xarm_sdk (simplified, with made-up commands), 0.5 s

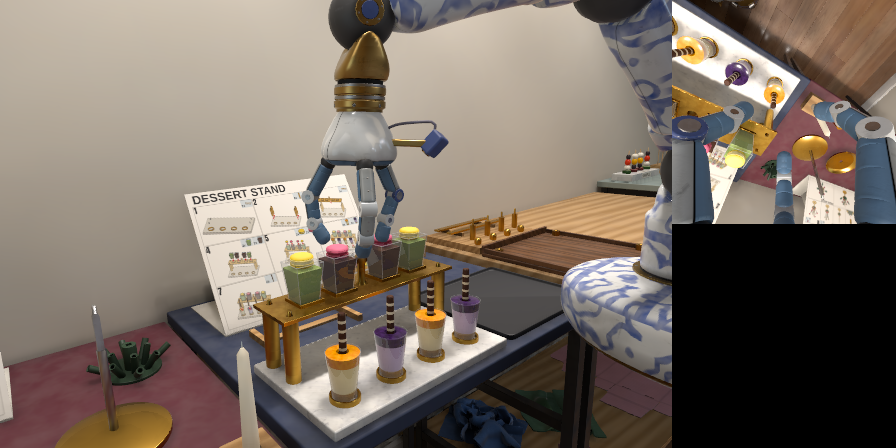R 265 525 261, 3 5 -100, -2 100 5, 69, tips 0 -43 147, 36 22 147, -37 21 147. Base. Camera -156 869 399, 78 -58 -22, -60 -80 -4
arm.set_servo_cartesian([265.5, 525.3, 260.7, 177.2, 1.8, -178.8])
arm.set_gripper_position(414)
arm.move_thumb(0.0, -43.1, 146.6)
arm.move_index(36.5, 21.5, 147.0)
arm.move_middle(-36.6, 21.4, 146.9)
base.move(0.0, 0.0, 0.0)

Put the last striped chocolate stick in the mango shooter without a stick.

arm.set_servo_cartesian([225.4, 525.1, 289.7, 179.5, 0.2, -178.8])
arm.set_gripper_position(417)
arm.move_thumb(0.0, -43.2, 146.6)
arm.move_index(36.8, 21.7, 146.9)
arm.move_middle(-36.9, 21.7, 146.8)
